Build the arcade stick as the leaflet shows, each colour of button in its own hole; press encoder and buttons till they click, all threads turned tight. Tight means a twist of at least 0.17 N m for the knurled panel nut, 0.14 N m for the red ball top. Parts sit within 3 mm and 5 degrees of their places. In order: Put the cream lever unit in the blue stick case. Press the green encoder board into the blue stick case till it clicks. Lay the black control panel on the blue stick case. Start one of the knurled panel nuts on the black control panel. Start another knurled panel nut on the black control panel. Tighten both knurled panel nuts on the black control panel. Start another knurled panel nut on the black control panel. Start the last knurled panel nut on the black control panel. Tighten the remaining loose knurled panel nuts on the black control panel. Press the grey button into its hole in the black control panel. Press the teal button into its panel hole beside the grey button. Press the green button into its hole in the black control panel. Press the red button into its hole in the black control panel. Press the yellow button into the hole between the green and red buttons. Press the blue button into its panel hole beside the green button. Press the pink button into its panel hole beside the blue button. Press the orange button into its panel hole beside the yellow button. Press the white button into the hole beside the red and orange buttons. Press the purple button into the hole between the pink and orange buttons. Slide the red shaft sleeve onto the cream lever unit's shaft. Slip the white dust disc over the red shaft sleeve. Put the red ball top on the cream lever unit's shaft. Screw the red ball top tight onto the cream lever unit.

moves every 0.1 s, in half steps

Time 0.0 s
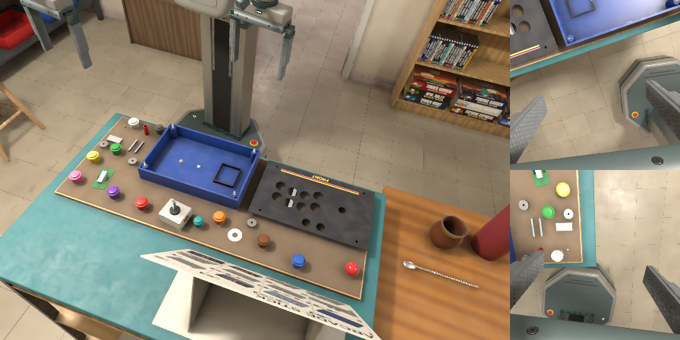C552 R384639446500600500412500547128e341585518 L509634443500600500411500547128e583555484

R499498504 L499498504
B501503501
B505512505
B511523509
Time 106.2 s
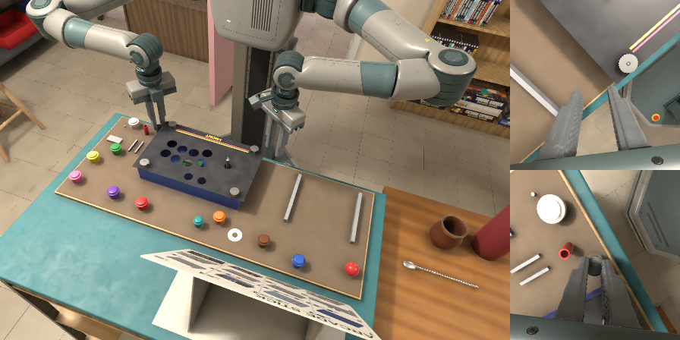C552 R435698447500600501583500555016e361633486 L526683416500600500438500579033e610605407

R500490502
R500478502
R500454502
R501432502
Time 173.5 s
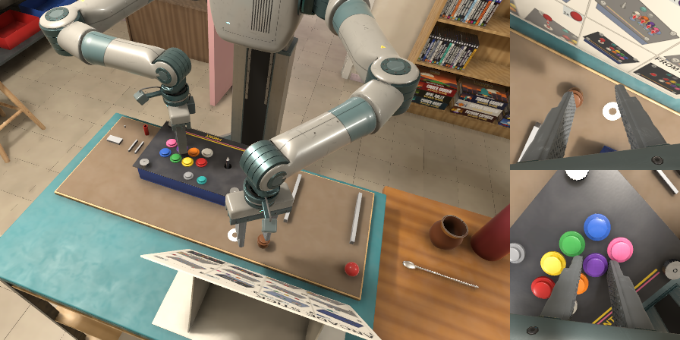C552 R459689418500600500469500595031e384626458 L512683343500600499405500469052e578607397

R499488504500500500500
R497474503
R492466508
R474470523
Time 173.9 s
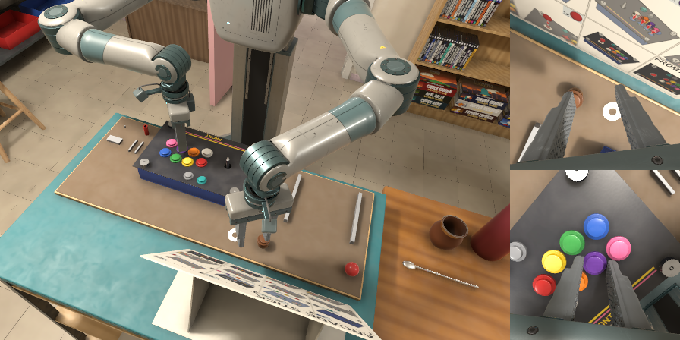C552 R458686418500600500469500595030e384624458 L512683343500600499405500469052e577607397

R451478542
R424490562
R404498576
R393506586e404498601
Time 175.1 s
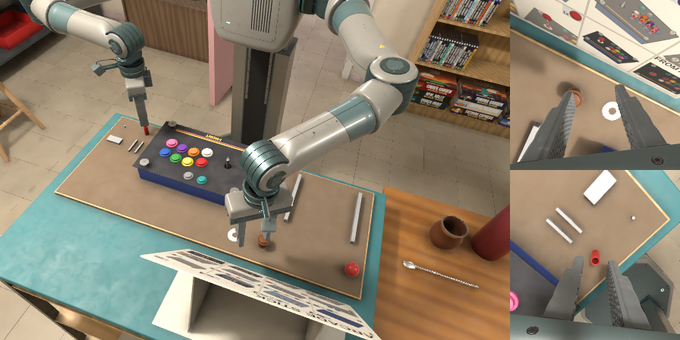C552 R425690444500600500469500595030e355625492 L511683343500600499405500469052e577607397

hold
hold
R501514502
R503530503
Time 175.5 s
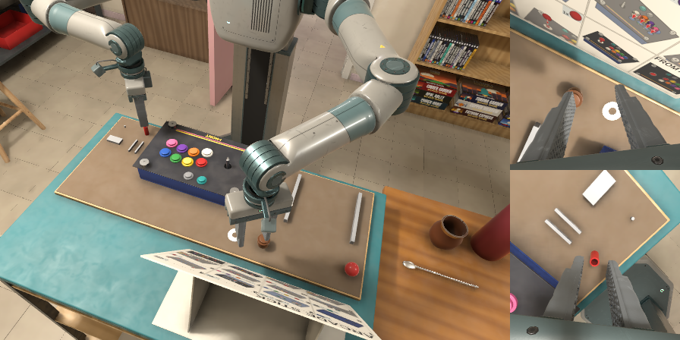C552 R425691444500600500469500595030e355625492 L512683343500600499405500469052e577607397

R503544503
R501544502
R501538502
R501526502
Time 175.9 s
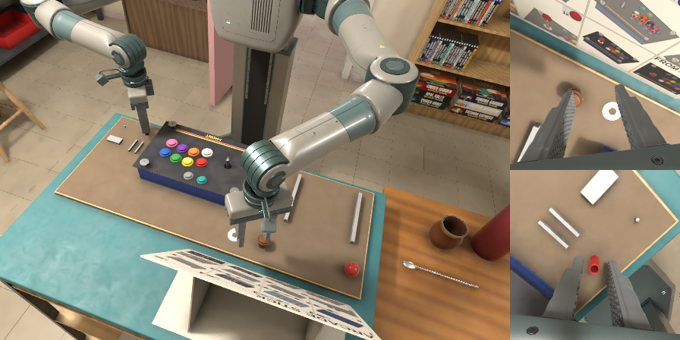C552 R425698444500600500469500595030e356629493 L512683343500600499405500469052e577607397

R501514502
R502506500500500500470
R500500500
hold
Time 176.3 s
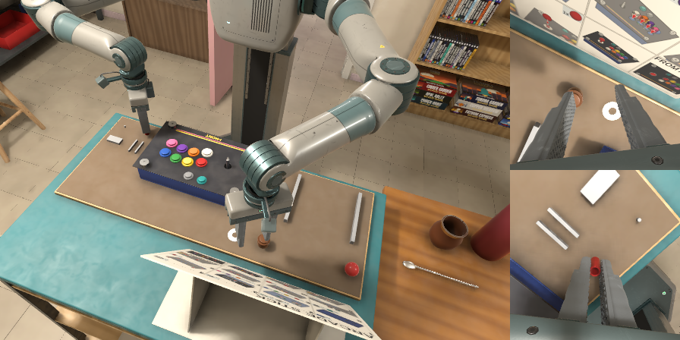C552 R425700444500600500469500595012e356631493 L512683343500600499405500469052e577607397

hold
R501496502
R501488502
R501478502
R502454500
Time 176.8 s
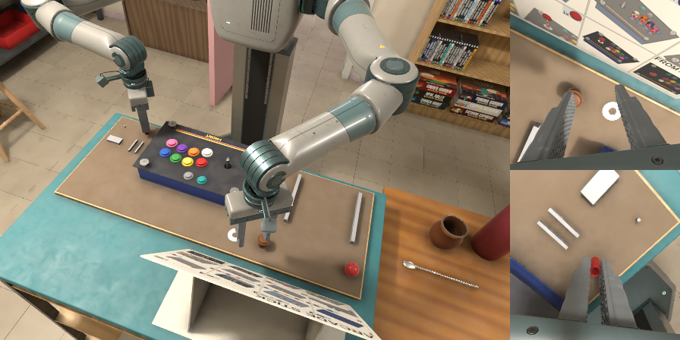C552 R425699444500600500469500595012e356630493 L512683343500600499405500469052e577607397

R506434499e502462484
R521418491e510456467
R540412481e523452446
R568418463
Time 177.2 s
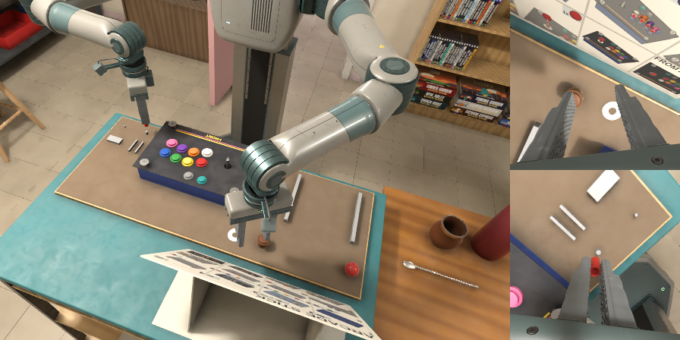C552 R428687443500600500469500595012e357624489 L511683343500600499405500469052e577607397

R593428448
R613442439
R623454433
R628466430
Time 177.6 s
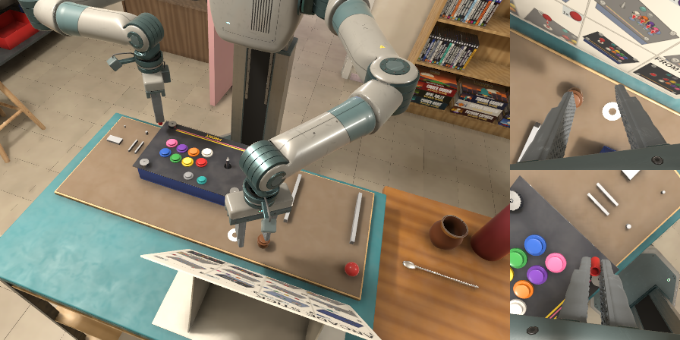C552 R443677434500600501469499595012e368619471 L512683343500600499405500469052e577607397

R630474430
R630478428
R630478428
R630480428
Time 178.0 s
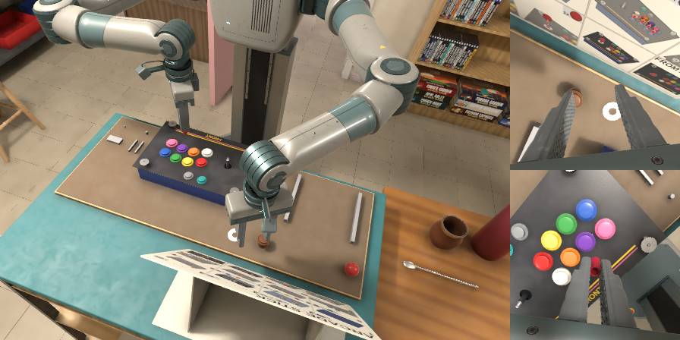C552 R463674422500600501469499595012e387617454 L512683343500600499405500469052e577607397

R628480428
R626480429
R619480434
R597484447
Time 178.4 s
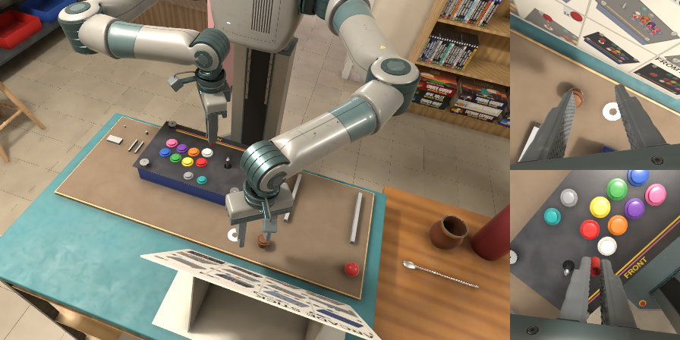C552 R484671410499600501469499595012e407614443 L512683343500600499405500469052e577607397

R571488461
R540492477
hold
hold
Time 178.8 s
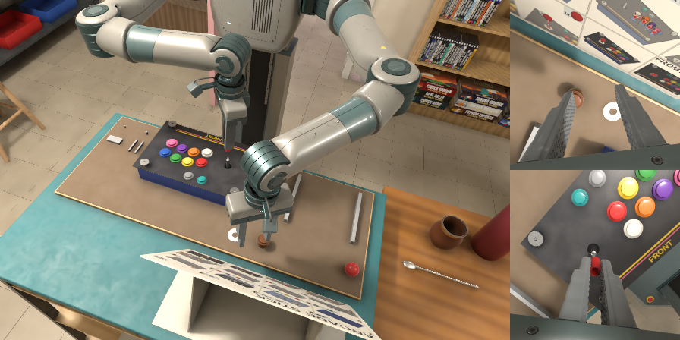C552 R493669405500600501469499595012e416613439 L512683343500600499405500469052e577607397

hold
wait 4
R497498503
hold
hold
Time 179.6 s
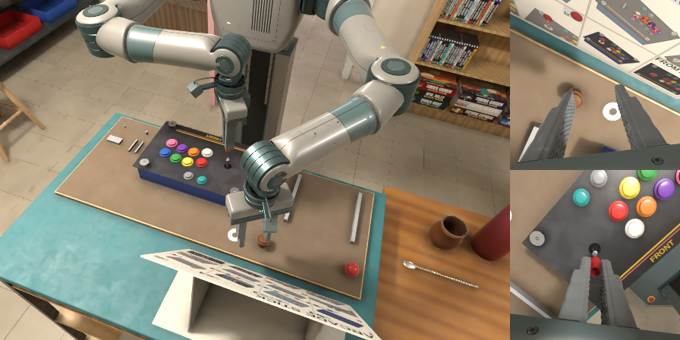C552 R493669404500600500469500595012e416613439 L512683343500600499405500469052e577607397

hold
R499510504
R499522504
R499536504
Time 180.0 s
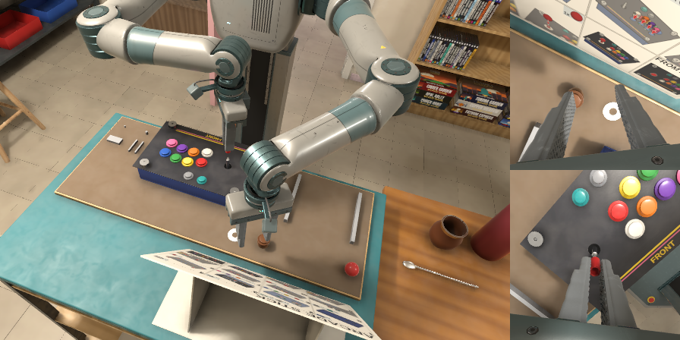C552 R493671405500600500469500595012e416614439 L512683343500600499405500469052e577607397

R497542503
R497540503
R497534503
R499524504
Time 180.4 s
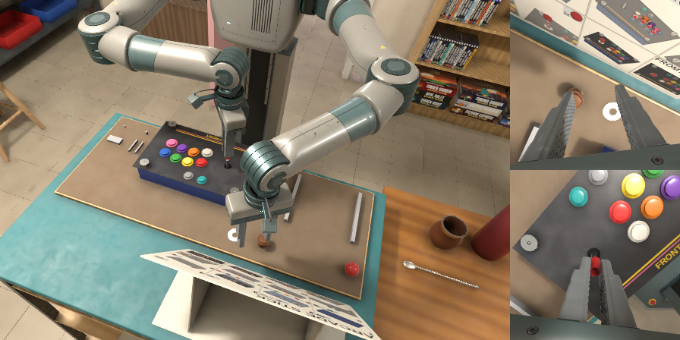C552 R493677405500600500469500595012e416617440 L512683343500600499405500469052e577607397

R500520502
R500524502
R500530502
R499538504
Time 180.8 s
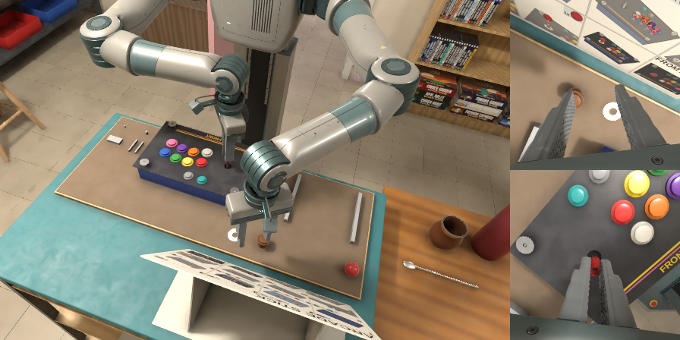C552 R493682404500600500469500595012e416620440 L512683343500600499405500469052e577607397

R497538503
R497534503
R497526503
R499516504
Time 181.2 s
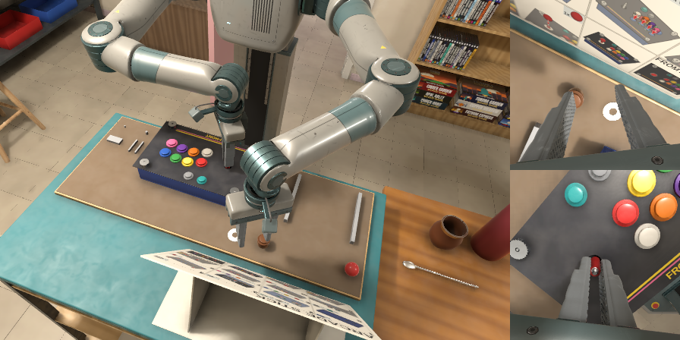C552 R493687405500600500469500595012e416623440 L512683343500600499405500469052e577607397

hold
hold
hold
R497500503500500500512
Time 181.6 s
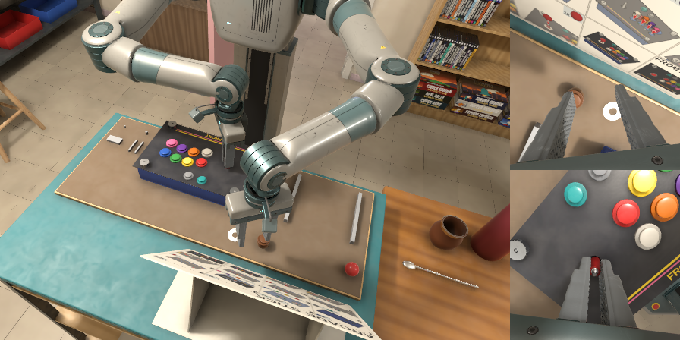C552 R493688405500600500469500595018e416624440 L512683343500600499405500469052e577607397

R497496503500500500540
R498488501500500500536
R500476502
R500456502
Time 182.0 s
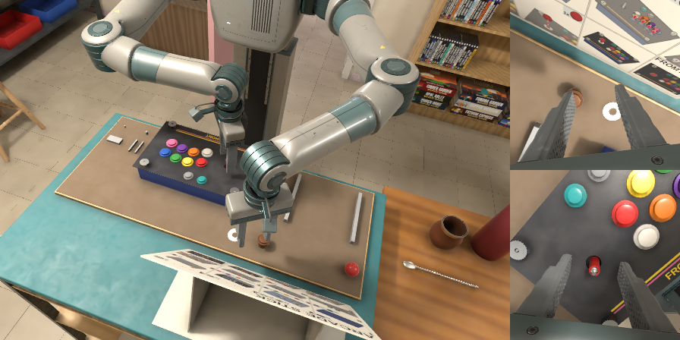C552 R493686405500600500469500595060e416623440 L512683343500600499405500469052e577607397

R499440504 L497498505
R491438510 L490506516
R479448518 L476516531
R452464538 L458534554
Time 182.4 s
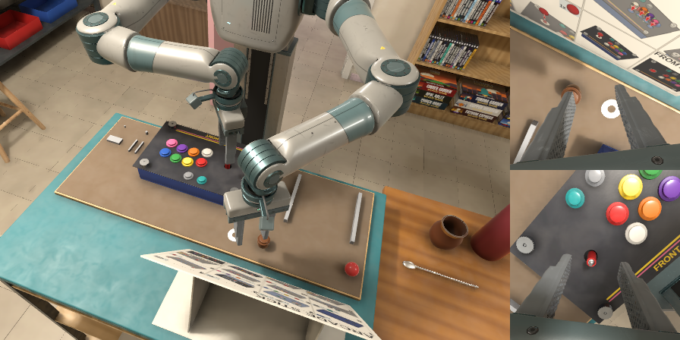C552 R491678406500600500469500595060e415618440 L510685345500600499405500469052e577607397

R425480556 L444548573
R400496573 L444548573
R387506584 L453538561
R382514589 L470522540
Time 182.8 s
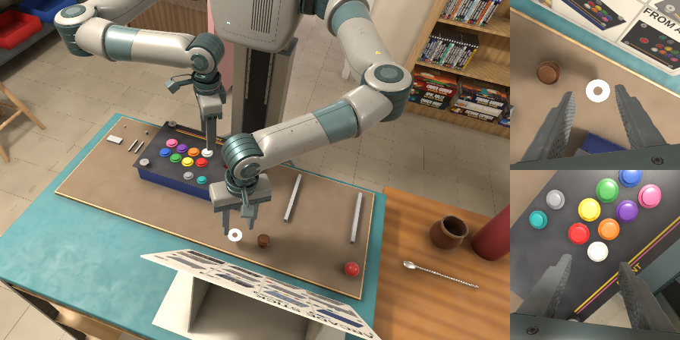C552 R476677417500600499469501595060e400618446 L502692355500600499405500469052e576611397

R382520591
R380522591
R380522591
R382522589
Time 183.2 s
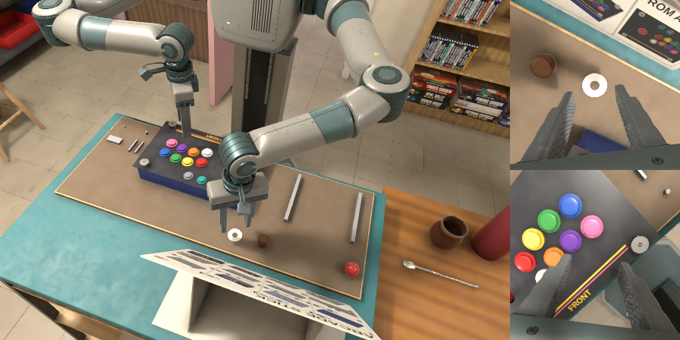C552 R457680431500600499469501595060e381621459 L501693357500600499405500469052e575611397

R389522585e398506599 L500498502
R409518571e418504587
R432512554
R462506532
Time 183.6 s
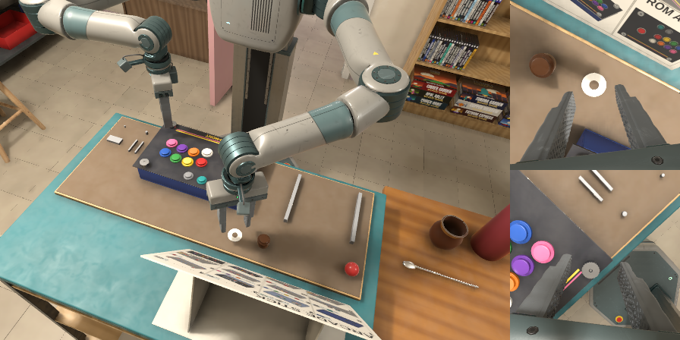C552 R444683441500600499469501595060e367622474 L500693357500600499405500469052e575612397

R482502516
hold
hold
hold
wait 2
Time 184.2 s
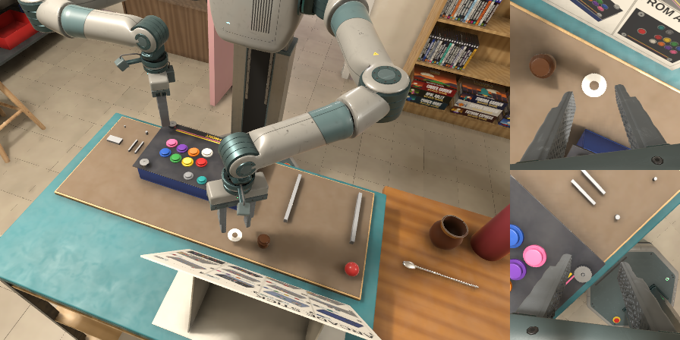C552 R442683442500600500469500595060e365622476 L501693357500600499405500469052e575612397

hold
R502498500 L504498501
hold
hold
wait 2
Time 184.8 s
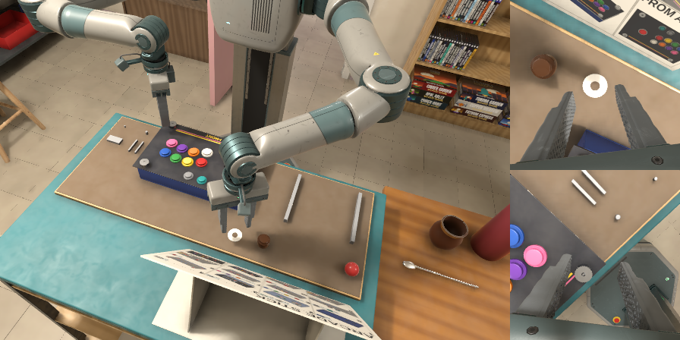C552 R442683442500600500469500595060e365622476 L501693357500600499405500469052e575612397

L500510502
L502522500
L502540500
L502550500
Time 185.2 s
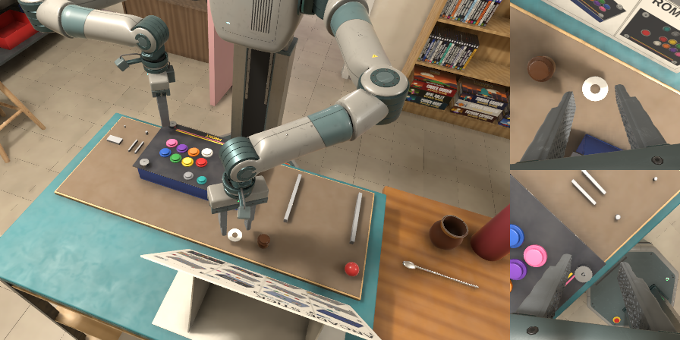C552 R442683442500600500469500595060e365622476 L501697356500600499405500469052e575613397

L500550502
L500542502
L500530502
L501520502
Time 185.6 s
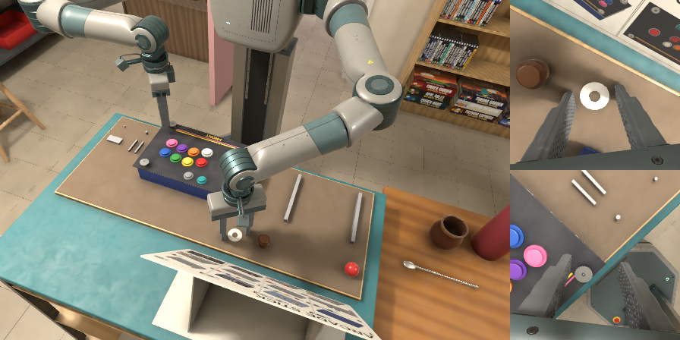C552 R442683442500600500469500595060e365622476 L501704356500600500405500469052e574617397

L501510502
hold
L501504502500500500479
hold
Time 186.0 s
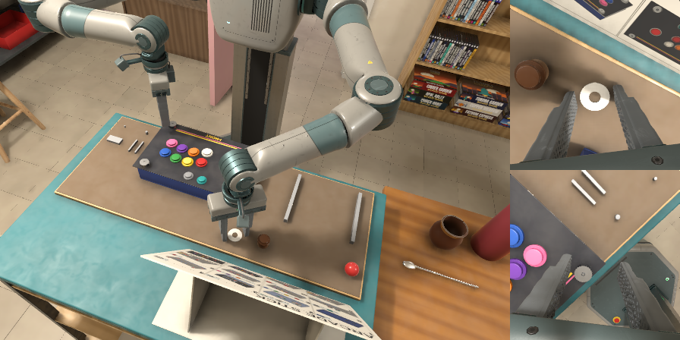C552 R442683442500600500469500595060e365622476 L501704357500600499405500469048e574618397

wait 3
L501504502500500500492
L501500502
L501492502
L501478502
L501456502
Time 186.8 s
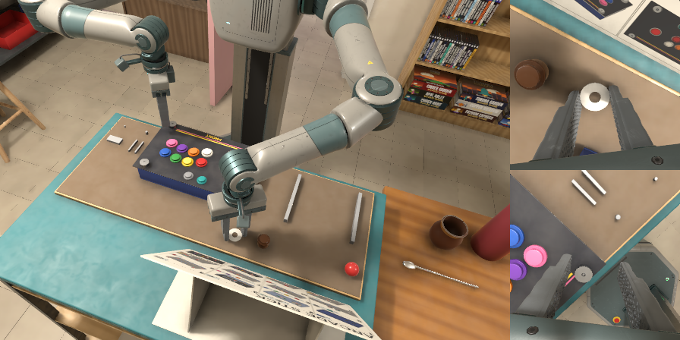C552 R442683442500600500469500595060e365622476 L501704357500600500405500469037e574618397

L501440502
L501438502
L501452502
hold
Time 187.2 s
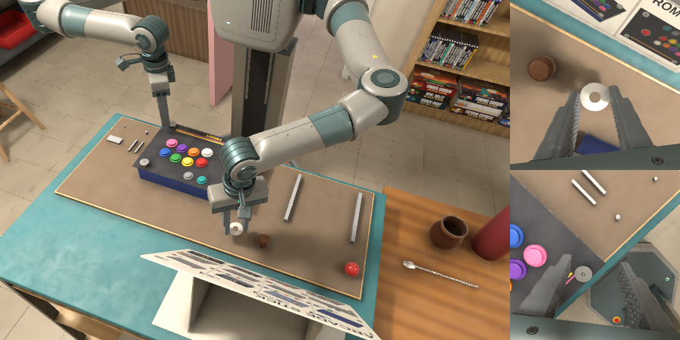C552 R442683442500600500469500595060e365622476 L501696357500600499405500469037e575613397

hold
hold
hold
L501484506
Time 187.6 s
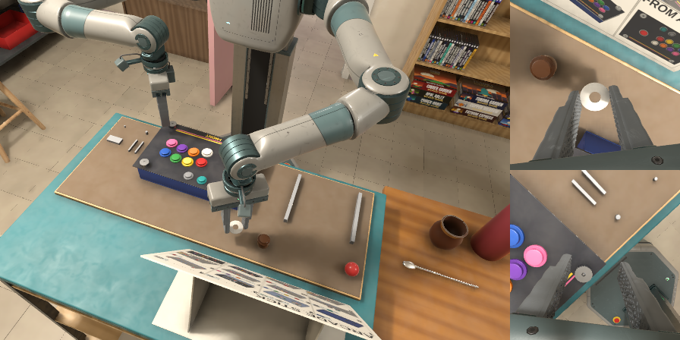C552 R442683442500600500469500595060e365622476 L501694356500600500405500469037e575612397

L499470514
L494452534
Re500502500 L490442557e512462501
L486440585
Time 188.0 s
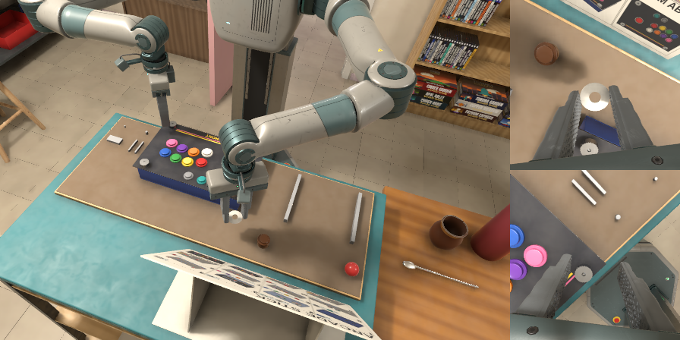C552 R442683442500600500469500595060e365622476 L500687362500600499405500469037e577609397

L483446607
L481454623
L479462631
L478468635
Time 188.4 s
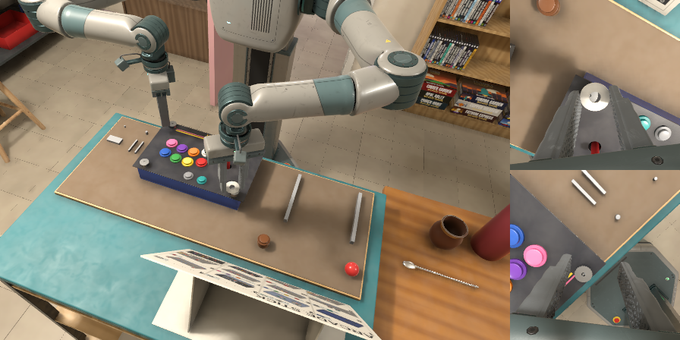C552 R442683442500600500469500595060e365622476 L497680380500600499405500469037e580603398

L478474635
L478480626
L481488613e482488498
L486500585
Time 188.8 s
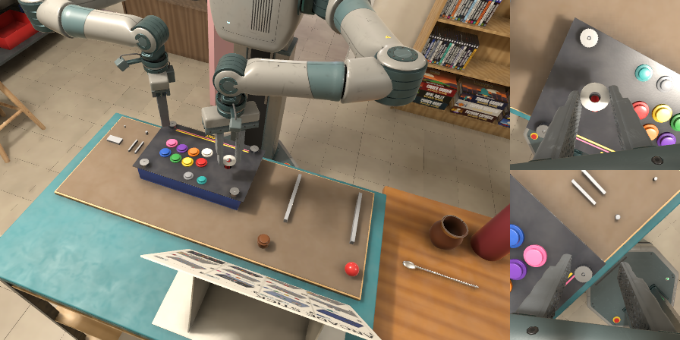C552 R442683442500600500469500595060e365622476 L494677398500600499405500469037e579601398

L491512555
L495524530
L499530514
L501528506
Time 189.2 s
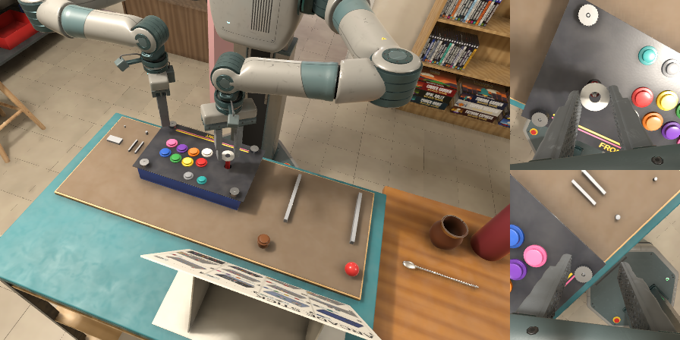C552 R442683442500600500469500595060e365622476 L493681405500600500405500469037e577602398

L501520502
hold
hold
hold
hold
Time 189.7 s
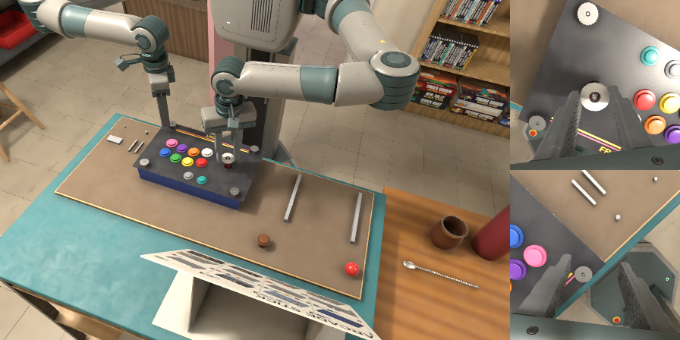C552 R442683442500600500469500595060e365622476 L493683404500600500405500469037e577604397

L501502502
L501504502
L501506502
L501506502
